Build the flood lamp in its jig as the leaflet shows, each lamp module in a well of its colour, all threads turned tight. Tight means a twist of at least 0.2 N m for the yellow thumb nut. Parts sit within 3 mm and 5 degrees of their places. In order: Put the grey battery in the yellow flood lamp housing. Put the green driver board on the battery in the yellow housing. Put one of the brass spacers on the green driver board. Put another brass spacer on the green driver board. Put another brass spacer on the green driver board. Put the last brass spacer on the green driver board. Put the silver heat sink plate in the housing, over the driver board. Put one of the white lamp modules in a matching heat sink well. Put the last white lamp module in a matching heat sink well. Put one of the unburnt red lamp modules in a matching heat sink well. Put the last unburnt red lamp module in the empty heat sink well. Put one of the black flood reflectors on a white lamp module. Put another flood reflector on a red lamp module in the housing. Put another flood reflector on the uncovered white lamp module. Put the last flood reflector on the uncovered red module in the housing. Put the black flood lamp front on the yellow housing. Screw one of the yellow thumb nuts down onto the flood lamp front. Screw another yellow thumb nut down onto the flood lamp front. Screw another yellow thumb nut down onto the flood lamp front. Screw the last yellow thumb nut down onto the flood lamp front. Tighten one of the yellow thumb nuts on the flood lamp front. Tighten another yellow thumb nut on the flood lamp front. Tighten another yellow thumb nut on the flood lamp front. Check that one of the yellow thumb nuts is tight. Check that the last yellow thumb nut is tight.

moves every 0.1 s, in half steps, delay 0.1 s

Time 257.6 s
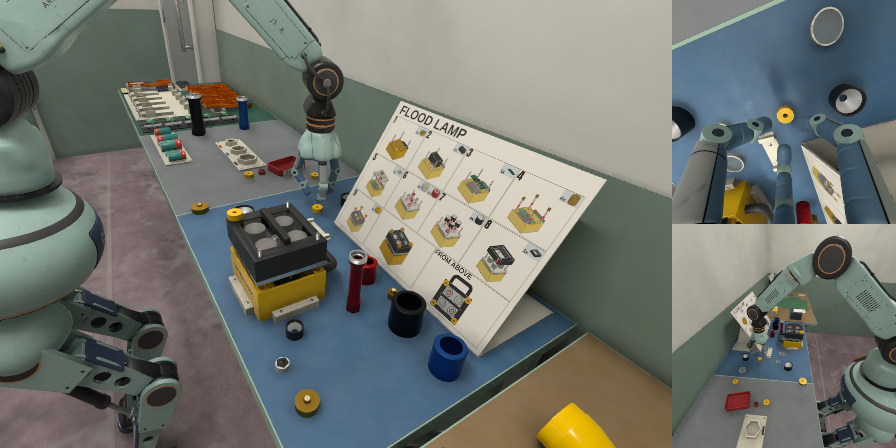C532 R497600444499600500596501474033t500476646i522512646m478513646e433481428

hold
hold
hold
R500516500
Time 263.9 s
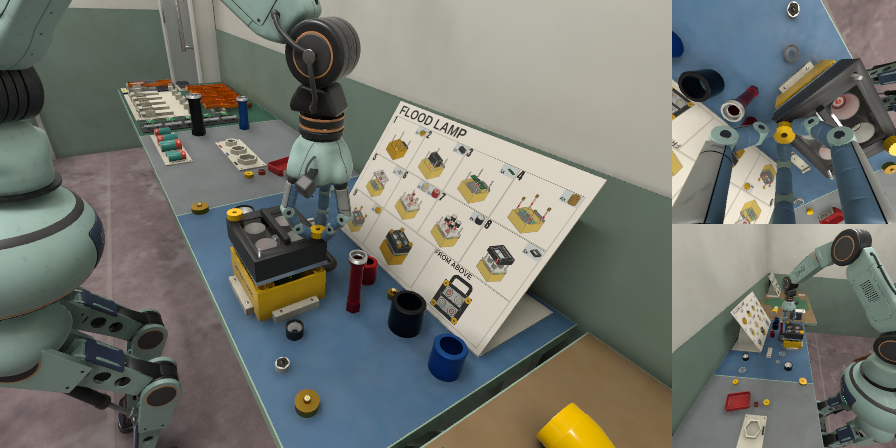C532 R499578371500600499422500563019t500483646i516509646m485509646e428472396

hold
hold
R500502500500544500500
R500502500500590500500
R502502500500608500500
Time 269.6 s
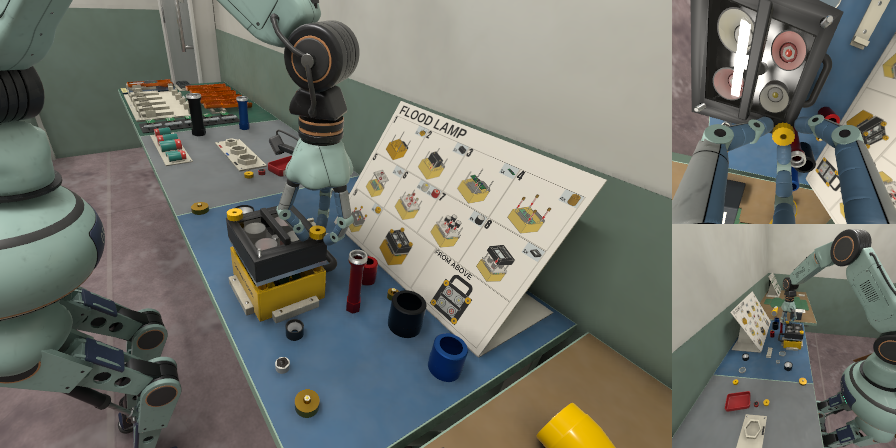C532 R499579371500600500590500544029t500477646i520511646m481511646e428472396

R500500500500388500500
R500500500500388500500
R500500500500390500500
R500500500500390500500
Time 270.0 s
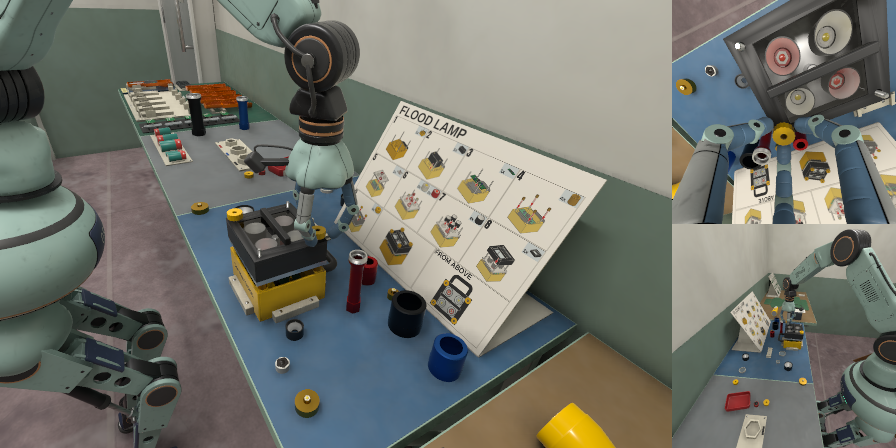C532 R499579371500600500528500596029t500477646i520511646m481511646e428472396

R500500500500390498500
R500500500500390498500
R500500500500390500500
R500500500500396500500
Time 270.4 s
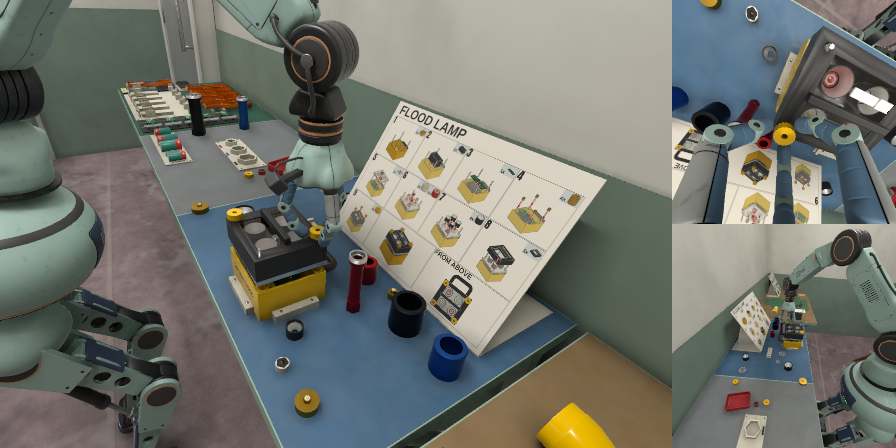C532 R499579371500600500448500585029t500477646i520511646m481511646e428472396

R500500500500434500500
hold
hold
hold
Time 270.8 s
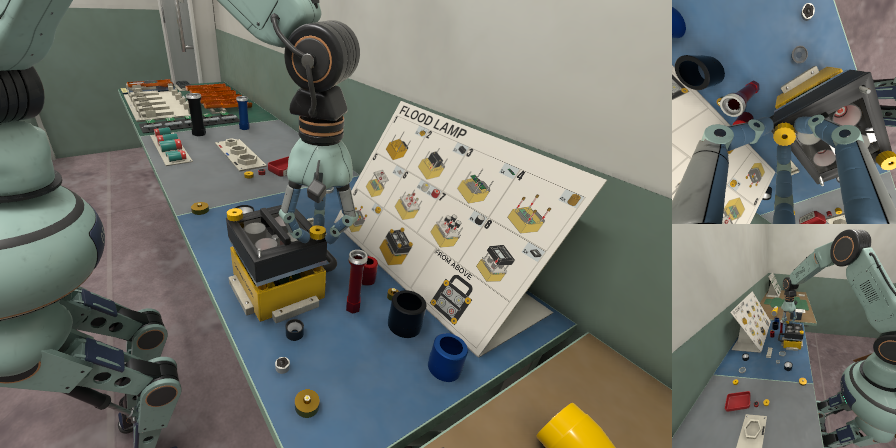C532 R499579371500600500413500550029t500477646i520511646m481511646e428472396

R500500500500506500500t500504500i497498500m504498500
R500500500500518500500
R500500500500554500500m504498500
R500500500500590500500t500504500i497498500m504498500
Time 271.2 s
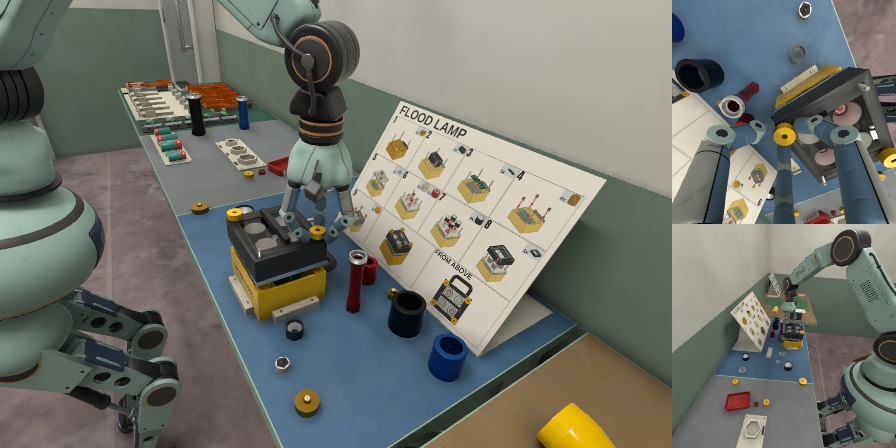C532 R499579371500600500417500555025t500480646i518510646m483510647e428472396

R500500500500608500500t500501500i499500500m502498499
R500500500500610500500t500504498i493497497m506496497
R500500500500610500500t500507496i489495494m510493494
R500500500500612500500t500509496i488494494m511492494
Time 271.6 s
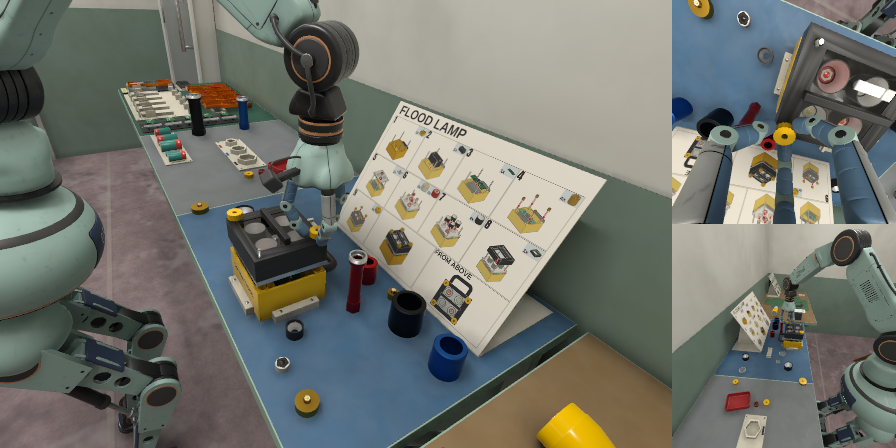C532 R499579371500600500476500597022t500481646i517509646m485510647e428472396

R500500500500610500500
R500498500500610502500t500508497i489495495
R500498500500610502500
R500498500500610500500
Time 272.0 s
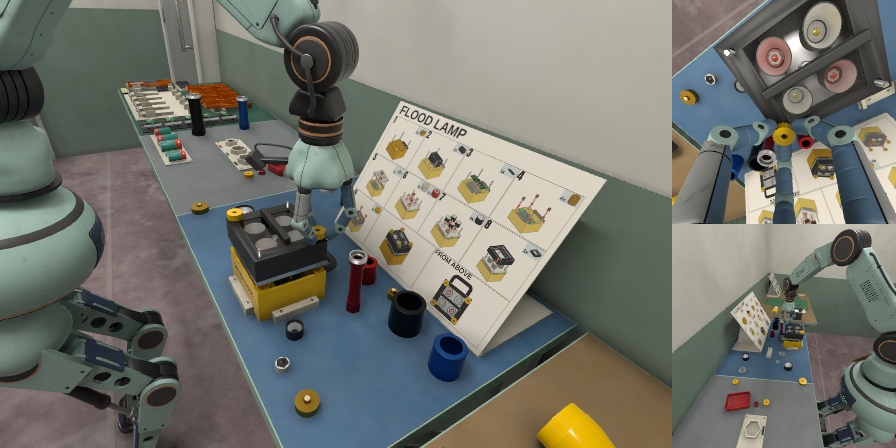C532 R499579371500600500557500582020t500482646i516508646m485509646e428472396

R500498502500610500500
R500498502500612500500
R500498500500612500500
R500498500500612500500
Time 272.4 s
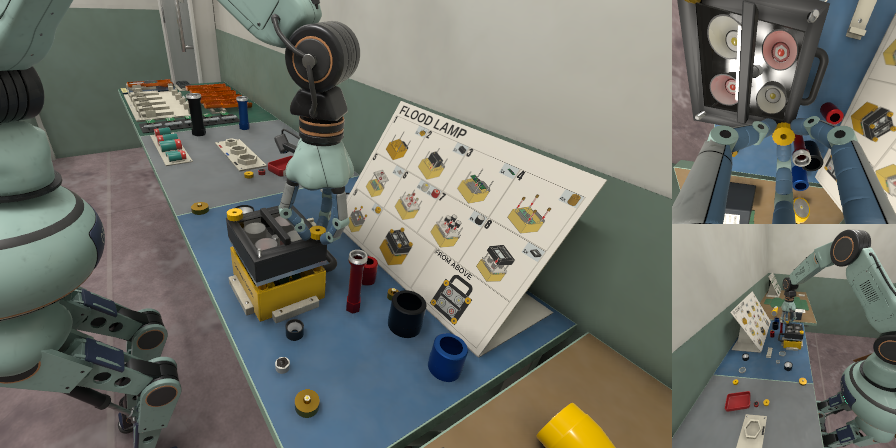C532 R499579371500600499599500513020t500482646i516508645m485509646e428472396

R500498500500612500500
R500498502500608500500
R500498502500610498500
R500498502500612498500
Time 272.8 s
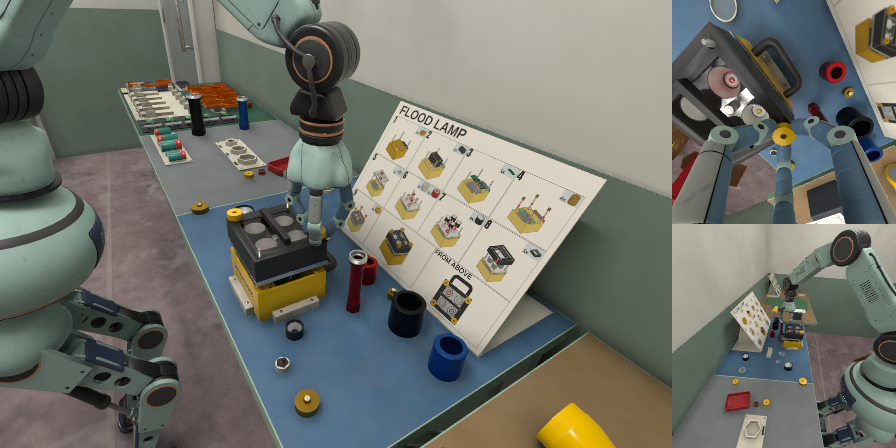C532 R499579371500600500577500436020t500482646i516508646m485509646e428472396

R500498500500610500500
R502498500500610500500
R502498500500612500500
R500498500500610500500
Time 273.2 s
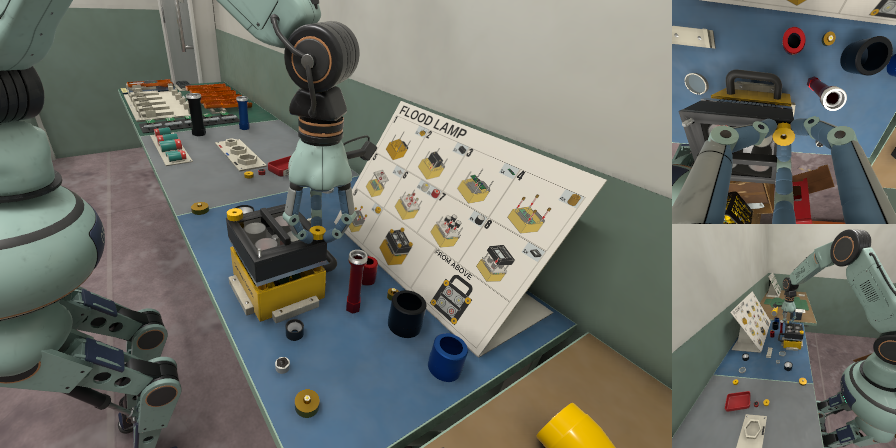C532 R499579371500600500502500400020t500482646i515509646m485509646e428472396

R502498500500612500500
R502498500500610500500
R500498500500610500500
R500498500500610500500
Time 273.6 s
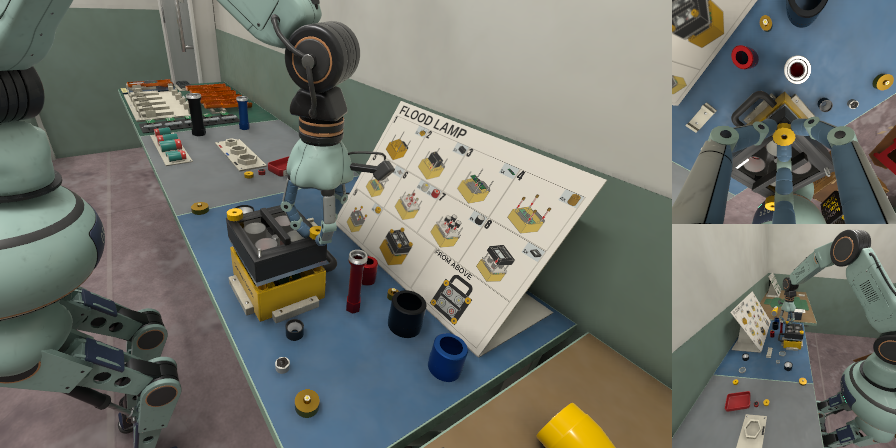C532 R499579371500600500427500431020t500482646i515509646m485509646e428472396

R502498500500612500500
R500498500500602500500
R500498500498564500500
R500498500498522500500
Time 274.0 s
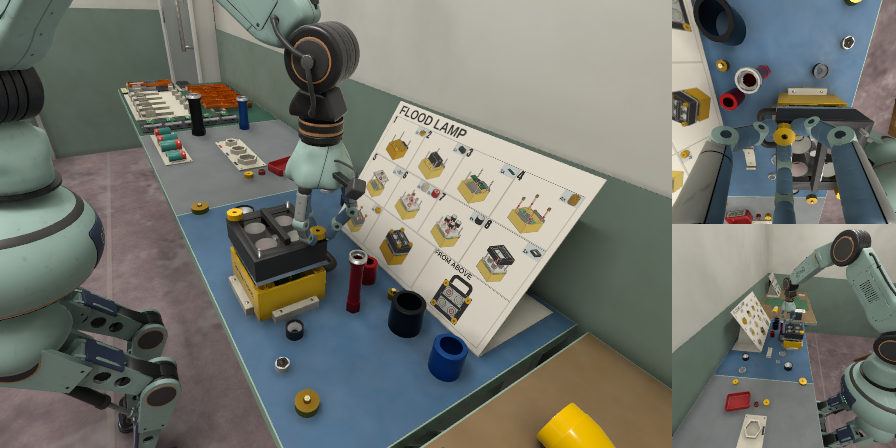C532 R499579371500600500400500505020t500482646i516509646m485509646e428472395

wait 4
Rt500508496i491494495
R500496500
hold
hold
R500496500500494500500t500506497i493496496m508494495
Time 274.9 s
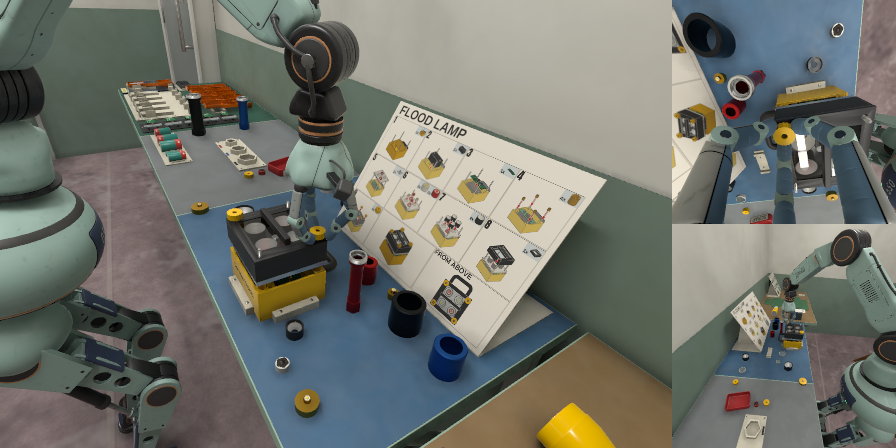C532 R499579371500600499401500515020t500482646i516509646m485509646e428472396

R500496500500482500500t500502499i497498499m503498499
R500496500500446500500t500499500i501500500m499501500
R500496500500410500500t500497500i503501500m497502500
R500498500500394500500t500497500
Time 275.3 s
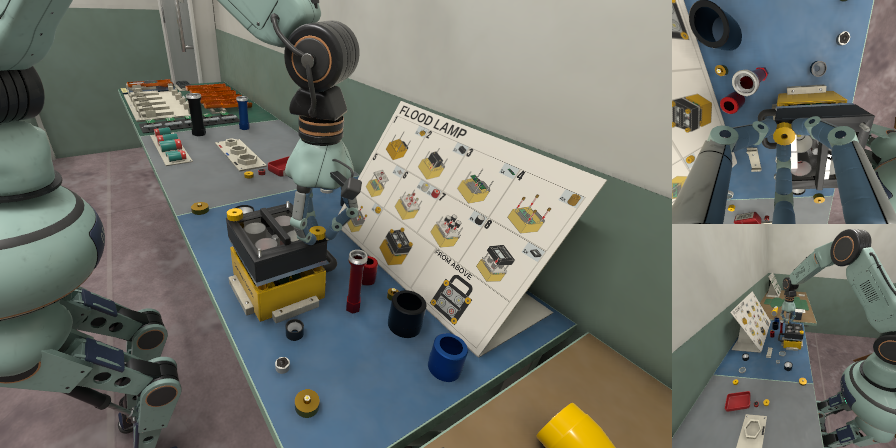C532 R499579371500600499400500495022t500482646i516510646m484509647e428472396

R500500500500390500500
R500500500500390500500m498501500
R500500500500388500500t500499500i501501500
R500500500502390500500
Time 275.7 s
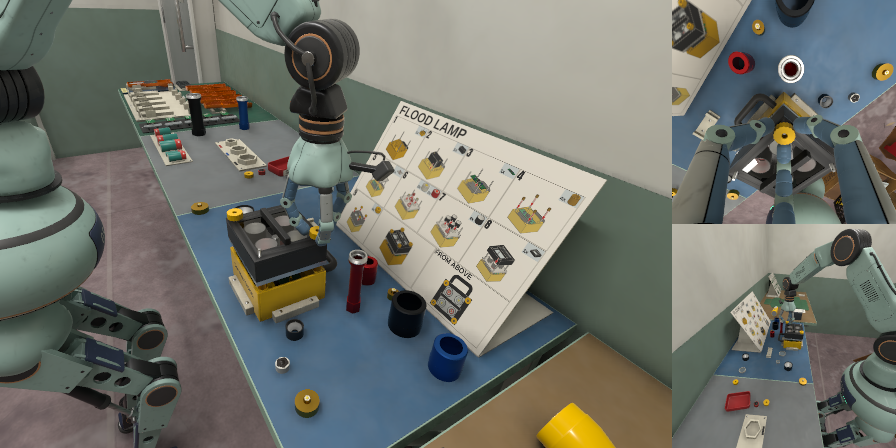C532 R499578371500600499435500424027t500479646i519510646m482511646e428472396

R500502500502390500500t500499500
R500502498500388500500
R500500500500390500500t500499501i500501501
R500500500500390500500
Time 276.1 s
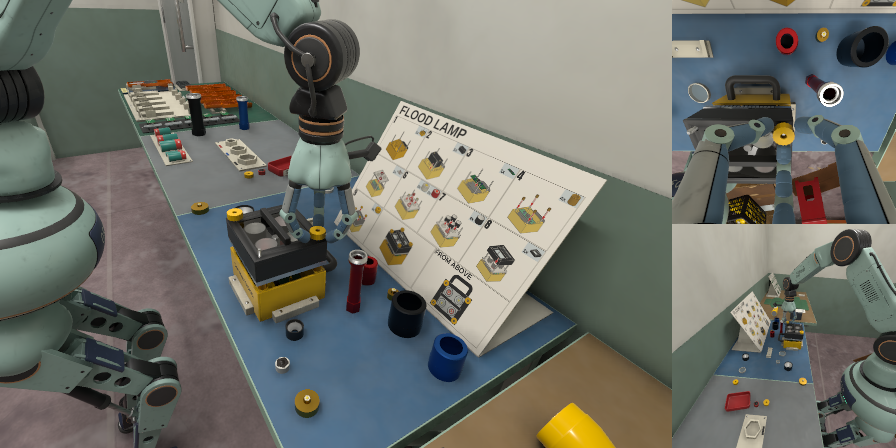C532 R499578371500600500513500401029t500478646i520511646m480511647e428472396

R500500500500392500500
R500500500500390500500
R500500500500388500500
R500500500500390500500
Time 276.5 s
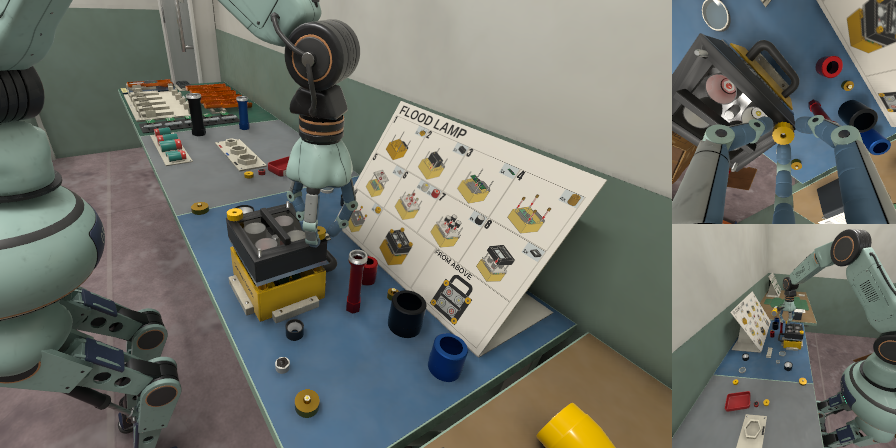C532 R499578371500600500583500444030t500477647i520512647m480511647e428472396

R500500500500392500500
R500500500500390500500
R500500500500390500500
R500500500500390500500
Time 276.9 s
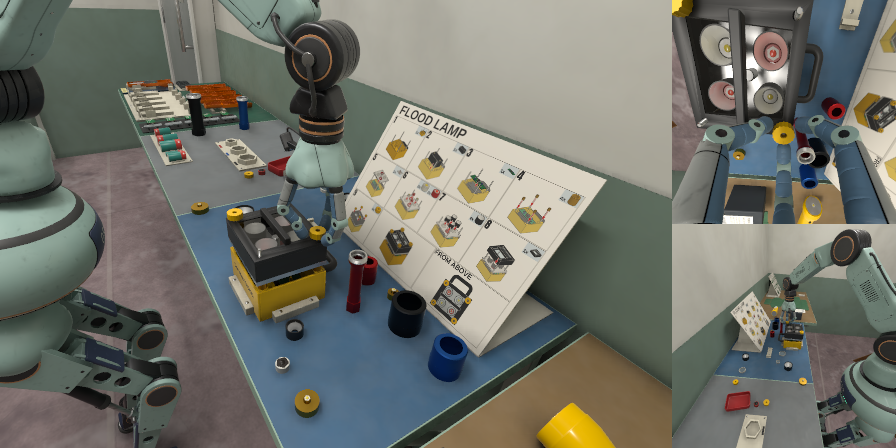C532 R499578371500600500597500524030t500477647i520512647m480511647e428472396

R500500500500390500500
R500500500500388500500
R500500500500390500500
R500500500500390500500
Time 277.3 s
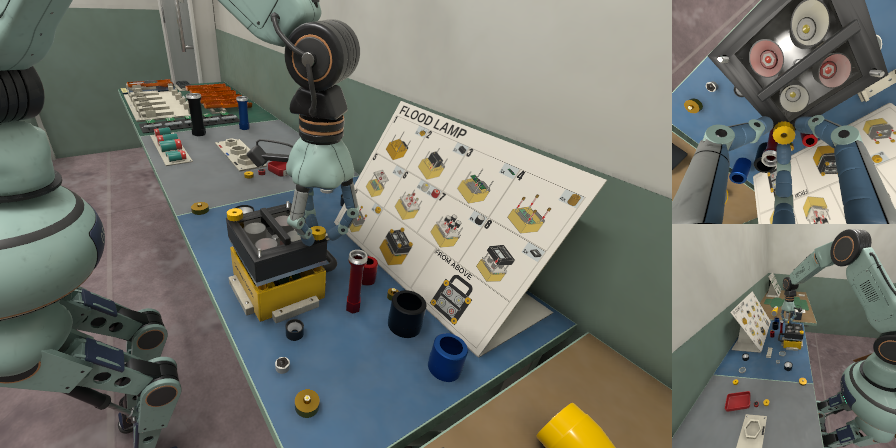C532 R499578371500600500548500588030t500477647i520512647m480511647e428472396

R500500500500390500500
R500500500500390498500
R500500500500390498500
R498498500500388500500
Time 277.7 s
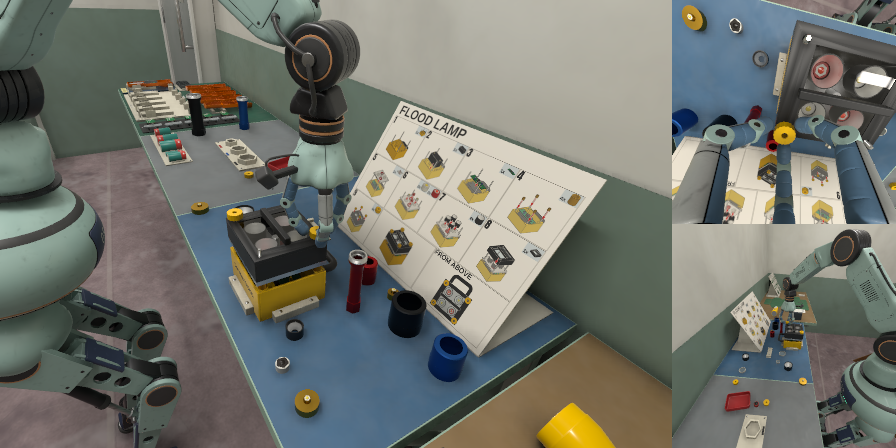C532 R499578371500600500468500595030t500477647i520512647m480511647e428472396

R500500500500396500500
R500500500500436500500
R500500500500478500500
hold
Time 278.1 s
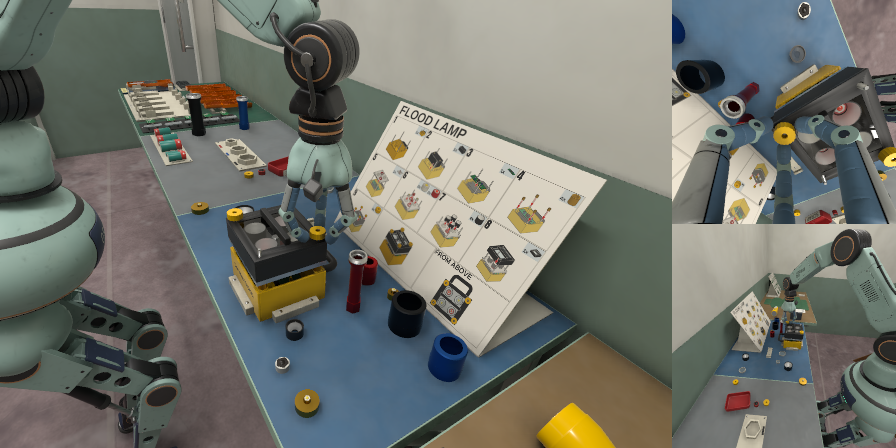C532 R499578371500600500415500552030t500477647i520512647m480511647e428472396

hold
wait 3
R500502500
hold
hold
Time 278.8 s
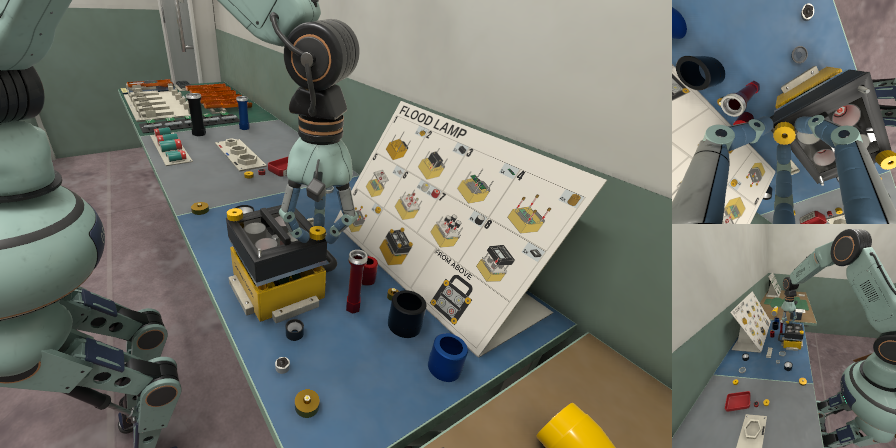C532 R499578371500600500414500551030t500477647i520512647m480511647e428472396

hold
R500500500500506500500t500506500i495497500m504498500
R500500500500518500500
R500502500500554500500t500506500i495497500m504498500
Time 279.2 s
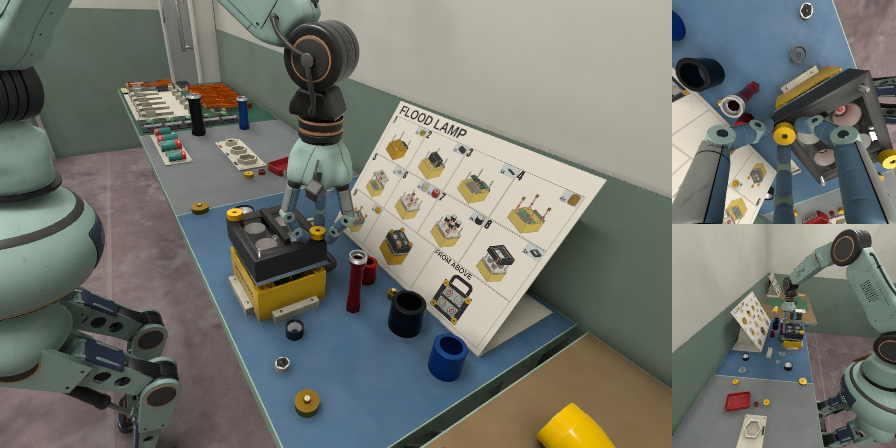C532 R499579371500600500416500554026t500480647i518511647m482510647e428472396

R500502500500590500500t500502499i498498499m502499499
R500500500500608500500t500505497i493496496m505496497
R500502500500612500500t500508496i489494494m509494495
R500500500500610500500t500510495i486494493m511493494
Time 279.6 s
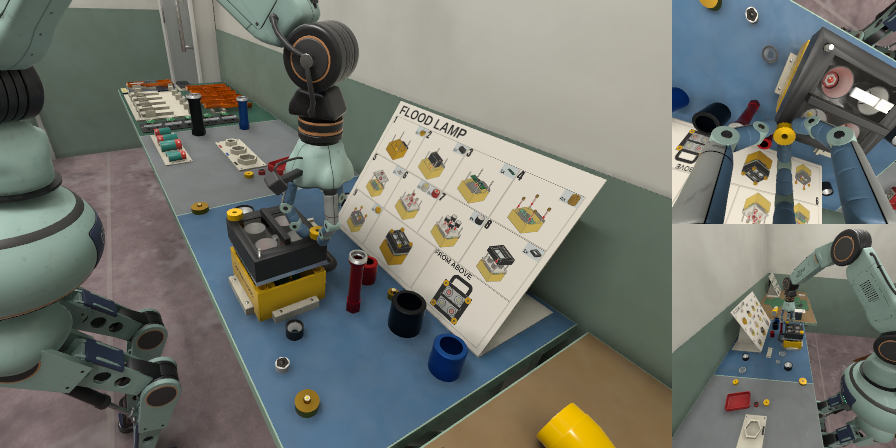C532 R499579371500600500467500594021t500482647i516509647m484510646e428472396

R500500500500612500500
R500500500500612500500
R502498502502610500500
R502498502502608500500
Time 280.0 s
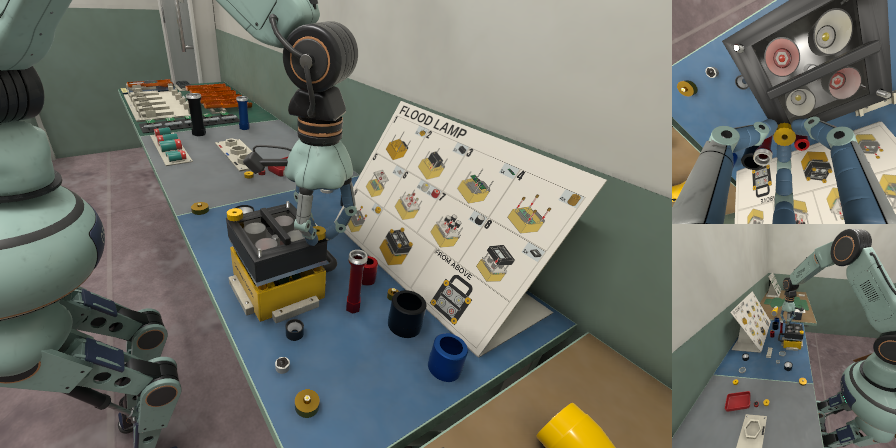C532 R499579371500600499549500587020t500483646i515509646m484509646e428472396

R502500500500610502500
R502500500500610502500
R500498500500610500500
R500498500500612500500
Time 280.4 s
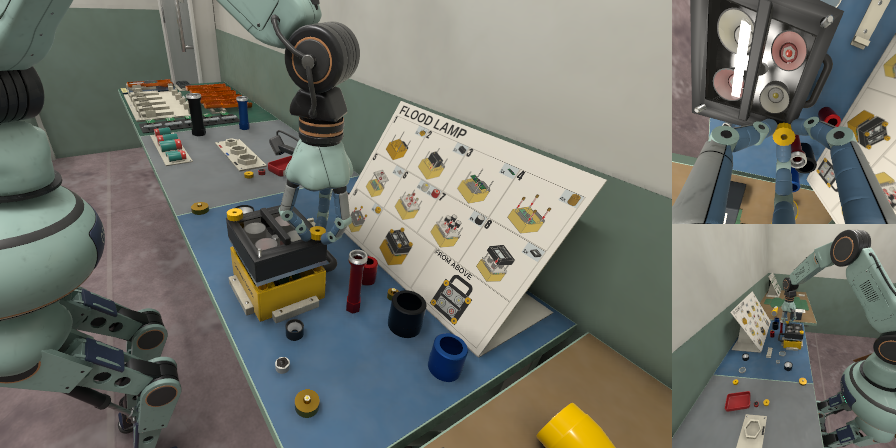C532 R499579371500600500597500523020t500482646i515509646m484509646e428472396

R502500500500610500500
R502498500500610500500
R500498500500610500500
R500498500500610500500
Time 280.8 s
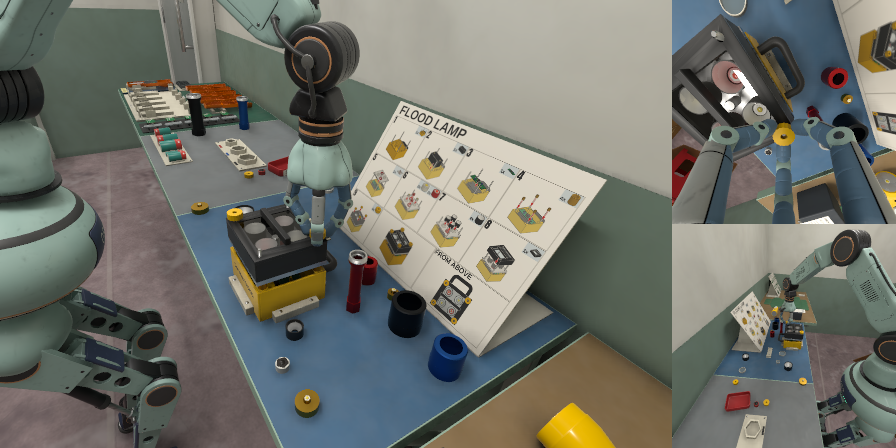C532 R499579371500600500582500443020t500482646i515509646m484509646e428472396

R500498500500610500500
R500498500500612500500
R500498500500610500500
R500498500500610500500
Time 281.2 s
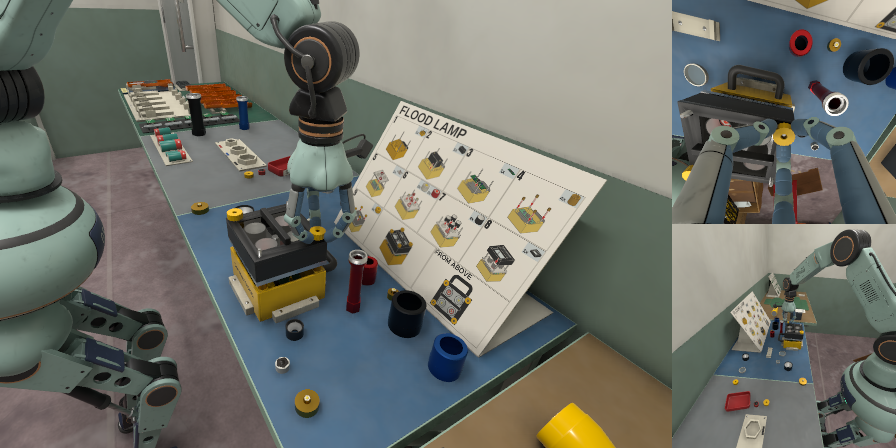C532 R499579371500600500513500401020t500482646i515509646m484509646e428472396

R500498500500612500500
R500498500500610500500
R500498500500610500500
R500498500500610500500
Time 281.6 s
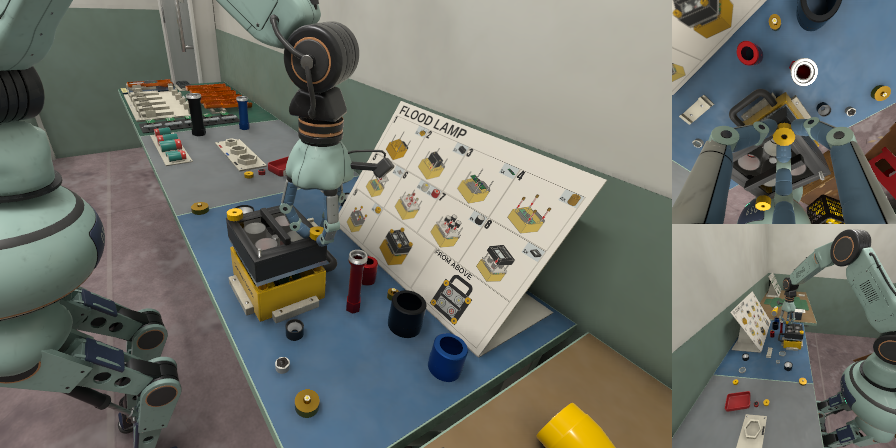C532 R499579371500600500436500423020t500483646i515509646m484509646e428472396

R500498500500612500500
R500498500500610500500
R500498500500604500500i489493494
R500498500500566500500
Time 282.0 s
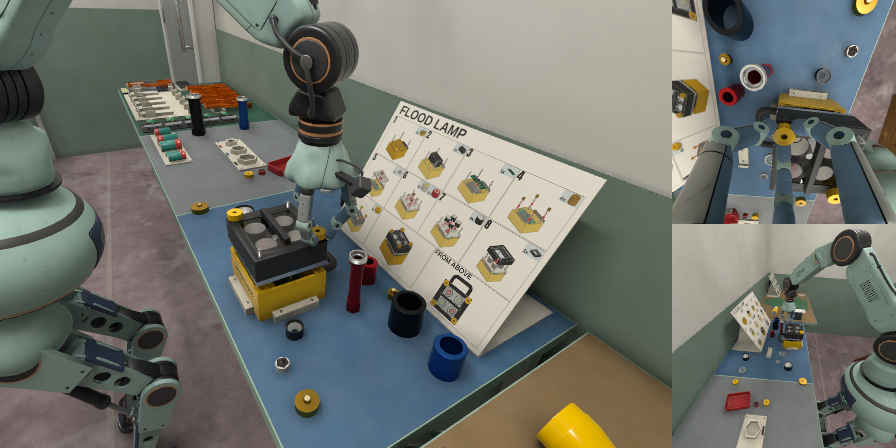C532 R499579371501600500400501496020t500483646i515509646m484509646e428472396

hold
Rt500506498i492496496m507496497
R500498500500500500500
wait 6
R500498500500494500500t500503498i496498498m504497498
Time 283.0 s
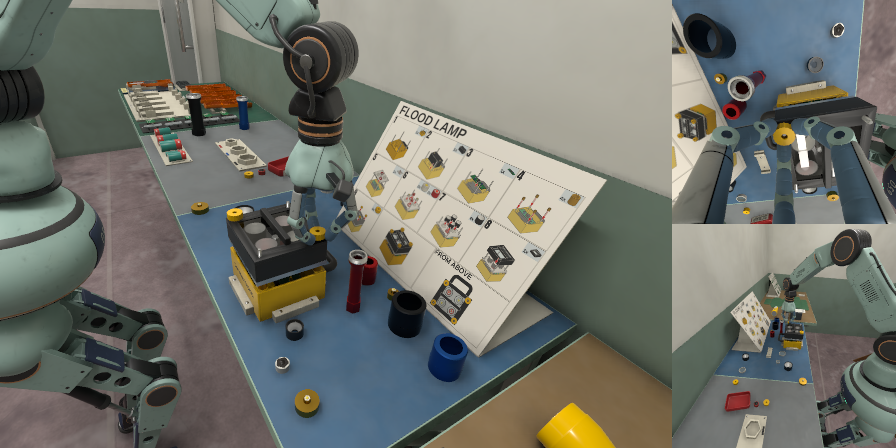C532 R499579371501600500401501515020t500482647i516509646m484509646e428472396

R500496500500482500500t500501500i499500500m501500500
R500496500500446500500t500498500i502501500m498501500
R500498500500410500500t500496500i504501500m497503500
R500500500500394500500
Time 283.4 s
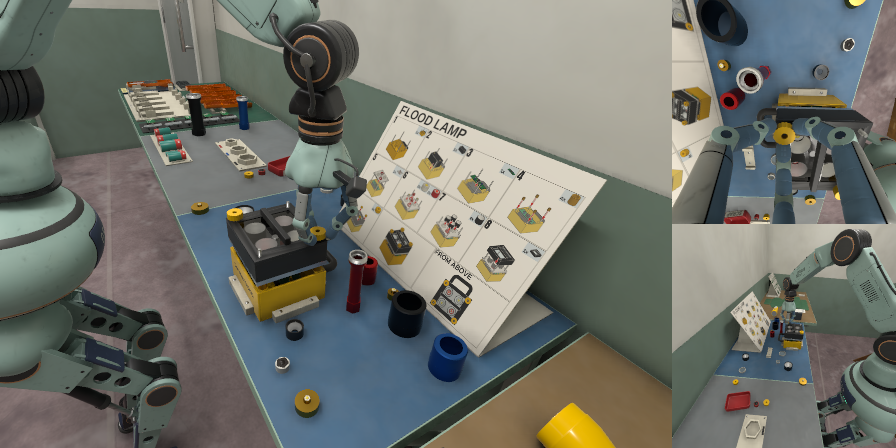C532 R499578371501600500401501486024t500481647i517511647m482510647e428472396

R500500500500390500500i502501500
R500500500500390500500t500498500i501501500m499500500
R500500500500390500500
R498500500500390500500
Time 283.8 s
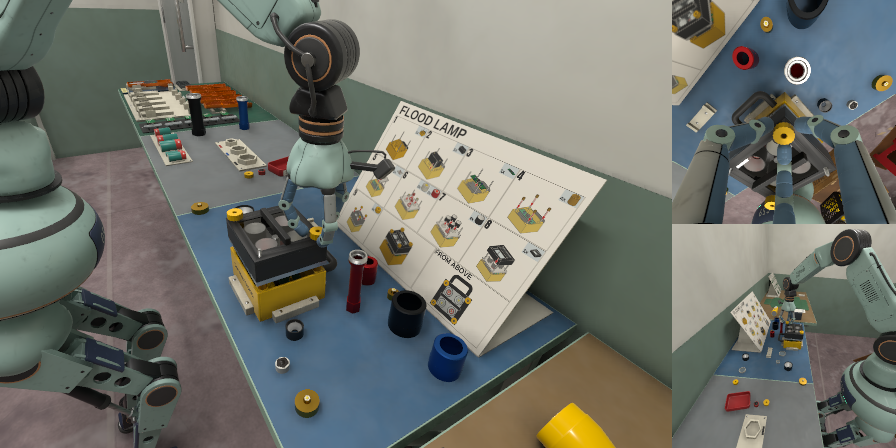C532 R499578371500600500443500418029t500478647i519511647m480512646e428472396

R500500500500388500500
R500500500500390500500
R500500500500390500500
R500500500500390500500
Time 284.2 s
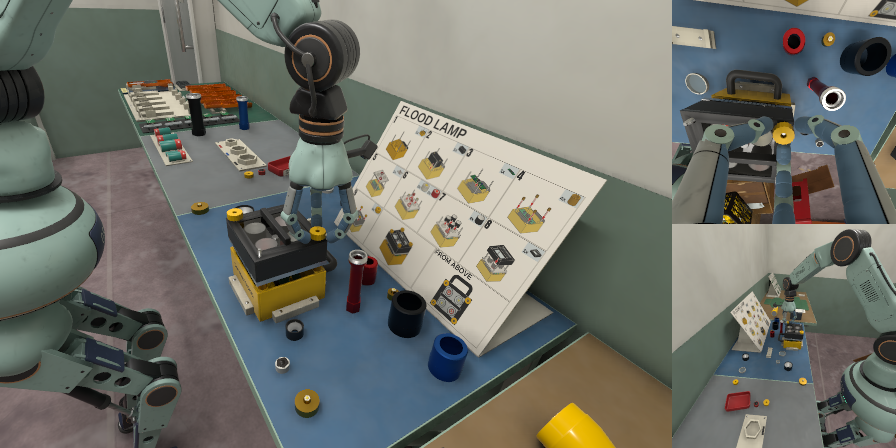C532 R499578371500600500523500403030t500477647i520511647m480511646e428472396

R500500500500390500500
R500500500500390500500
R500500500500390500500
R500500500500390500500
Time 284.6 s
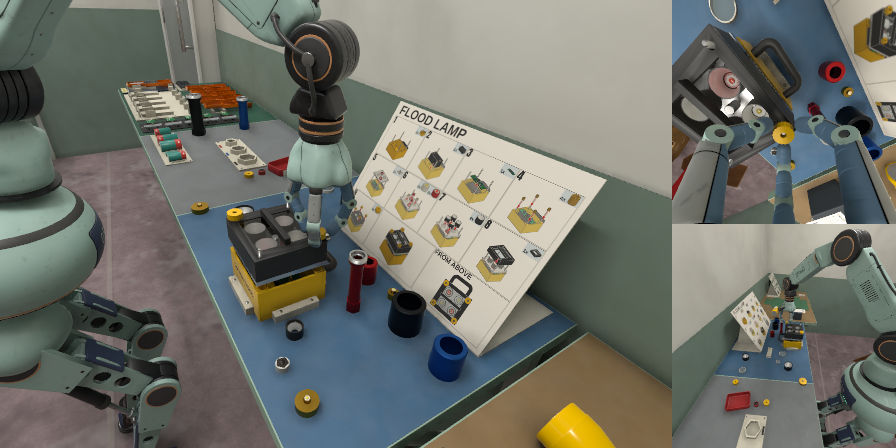C532 R499578371500600499588500452030t500477647i520511647m480511646e428472396

R500500500500390500500
R500500500500388500500
R500500500500390500500
R500500500500390500500
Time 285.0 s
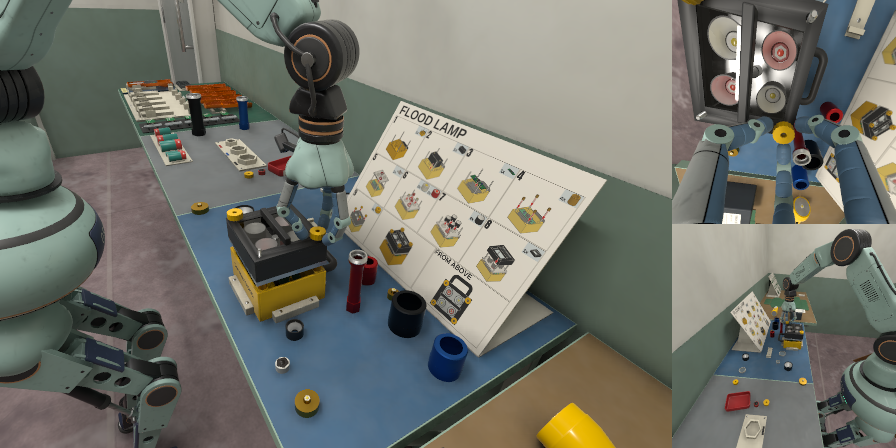C532 R499578371500600500594500533030t500477647i520511647m480511646e428472396

R500500500500390500500
R500500500500388500500
R500500500500390500500
R500500500500390500500
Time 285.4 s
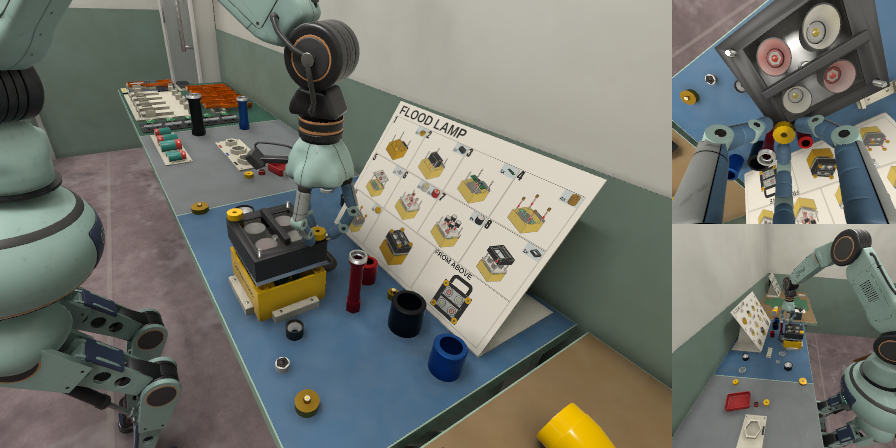C532 R499578371500600500539500592030t500477647i520511647m480511646e428472396

R500500500500388500500
R500500500500390500500
R500500500500392500500
R500500500500390498500
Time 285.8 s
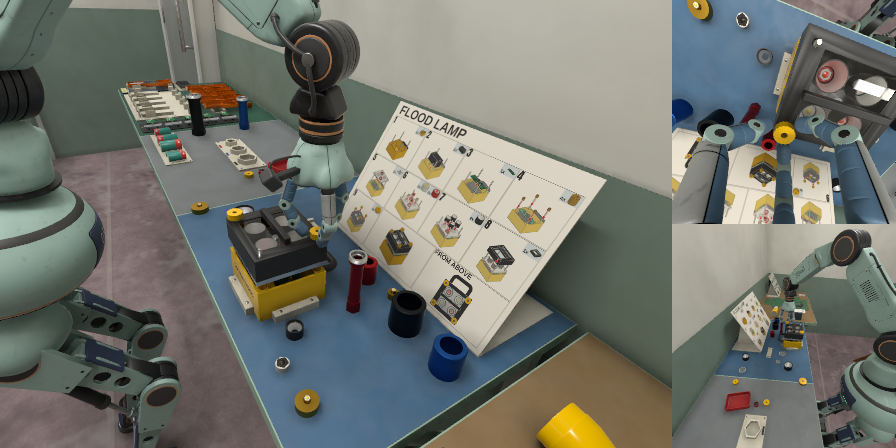C532 R499578371500600500458500591030t500477647i520511647m480511646e428472396

R500500500500398498500
R500500500500436500500
R500500500500476500500
hold
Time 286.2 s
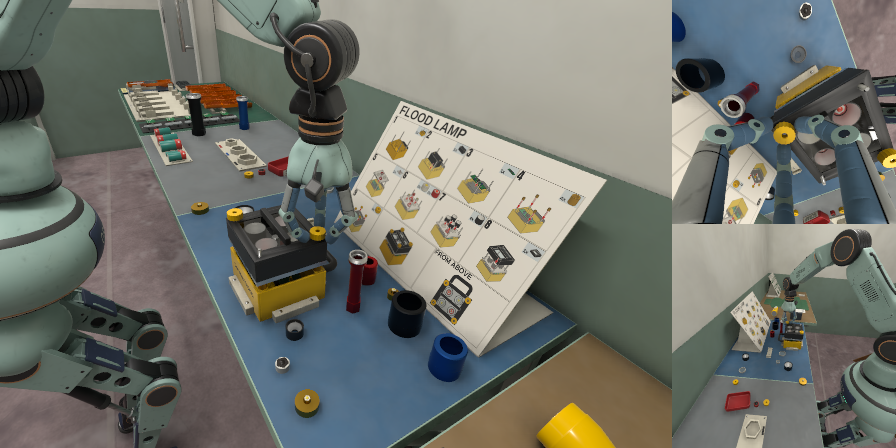C532 R499578371500600500414500551030t500477647i520511647m480511646e428472396

hold
R500500500500506500500t500505500i496497500m504498500
R500500500500518500500
R500500502500554500500t500505500i496497500
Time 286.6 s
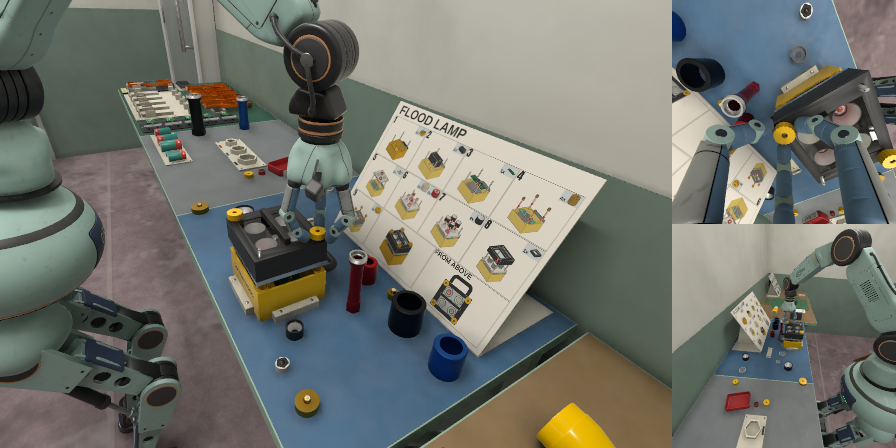C532 R499578371500600500416500554027t500479647i518511647m482510646e428472396

R500500502500592500500t500501500i499500500m501500500
R500502500500608502500t500503498i494498497m504497498
R500502500500610502500t500507496i489496494m509494495
R500500500500610500500t500510495i486494493m511493494
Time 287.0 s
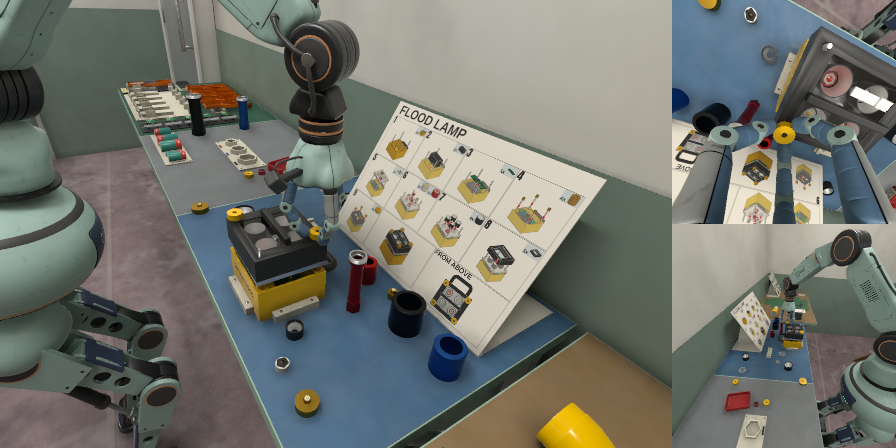C532 R499579371500600500468500595022t500481646i517508647m484510646e428472396

R500500500500610500500t500509496
R500498500500612500500i488495494
R500498500500612500500
R500498500500610500500
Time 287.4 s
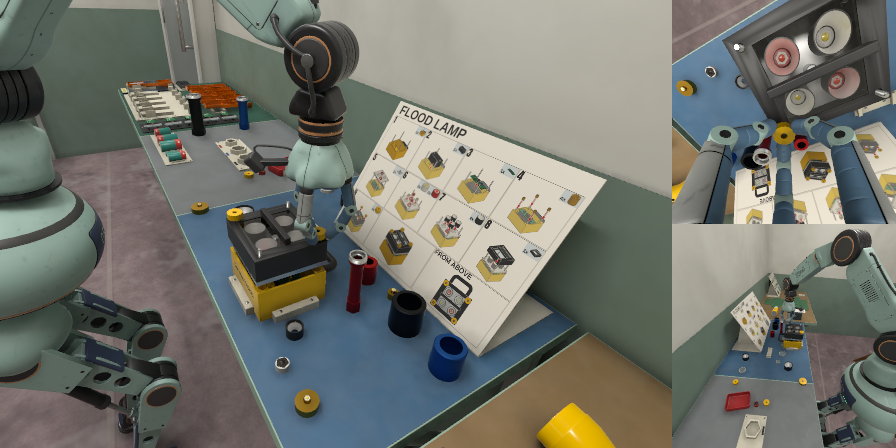C532 R499579371500600500549500587020t500482646i516508646m485509646e428472396

R500498500500610500500
R500498500500610500500
R500498500500612500500
R502498500500610500500
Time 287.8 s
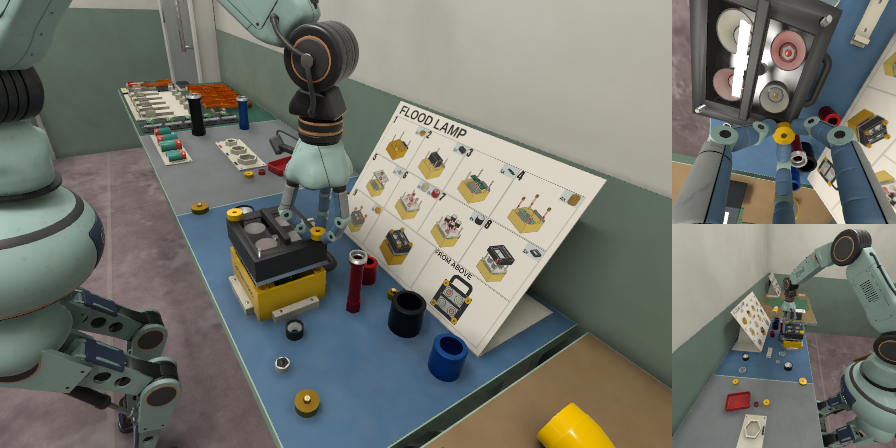C532 R499579371500600499597500523020t500482646i516509646m484509646e428472396

R502498500500612500500
R500498500502610500500
R500498500502610500500
R500498500500610500500
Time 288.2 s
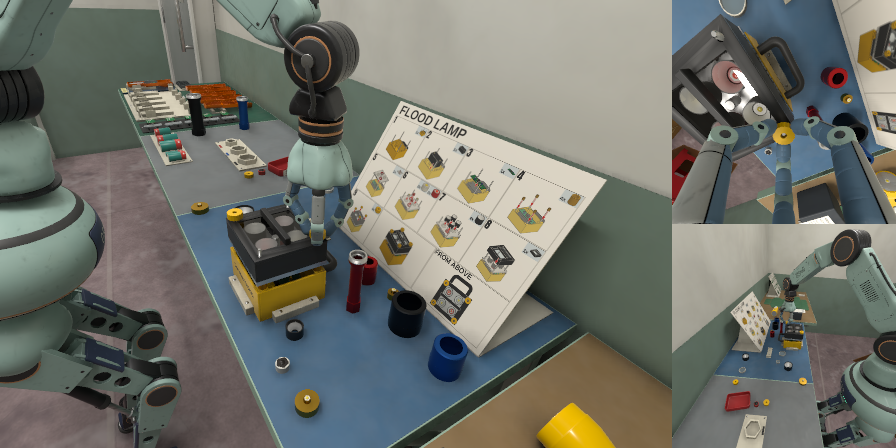C532 R499579371500600500582500443020t500482646i516509646m484508646e428472396

R500498502500610500500
R500498502500612500500i490494495
R500498500500612500500
R500498500500612500500
